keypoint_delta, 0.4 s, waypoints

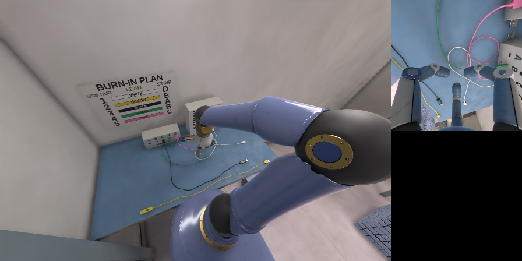R 30 541 389, -1 98 18, 35 -17 92, 30, tips 0 -23 132, 20 12 132, -20 11 133. Base. Camera 1419, 0 73 69, 100 0 0

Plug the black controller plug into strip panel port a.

R614502486485498484528507468t500500499i500500500m500500500
